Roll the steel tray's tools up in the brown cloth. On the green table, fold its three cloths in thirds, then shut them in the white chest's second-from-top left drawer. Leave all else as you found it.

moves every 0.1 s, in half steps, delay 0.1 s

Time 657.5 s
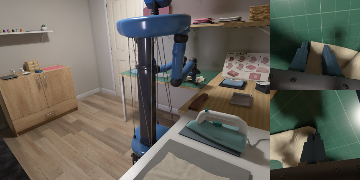C521 R648636647519596522414527457002e585612583 L630643683503600502583496555032e552604668

hold
hold
L500504500500500500495
hold
hold
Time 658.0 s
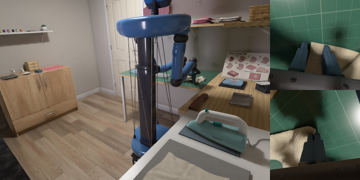C521 R648636647519596522414527457002e585612583 L630644684503600502583496555029e552604668

hold
R500500500
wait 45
L500504500500500503494
hold
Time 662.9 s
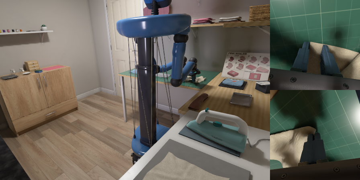C521 R648636647519596522414527457002e585612583 L630644684503600502583496555027e552604668

L499504498500500500500
L497504500
hold
hold
L497504500498500501494
